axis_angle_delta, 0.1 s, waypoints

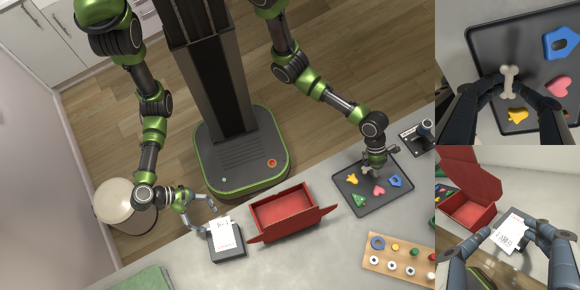R 526 -180 995, 65 50 -57, 61 -79 0, 56, tips 0 -37 145, 12 36 146, -12 36 146. L 494 430 841, 0 0 -100, 99 -12 0, 12, tips 0 16 146, 12 -13 147, -12 -14 147. Base. Camera 905 1 2394, -41 -5 -91, 28 94 -17

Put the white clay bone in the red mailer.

right position: 0.0 0.0 0.0; gripper: 5.6; thumb: 0.0 0.0 0.0; index: 0.0 0.0 0.0; middle: 0.0 0.0 0.0
left rotation: -0.64 0.75 -0.17 0.1; gripper: 0.0; thumb: 0.0 -0.6 -0.2; index: 0.0 0.4 -0.2; middle: 0.0 0.5 -0.2
base: 0.0 0.0 0.0
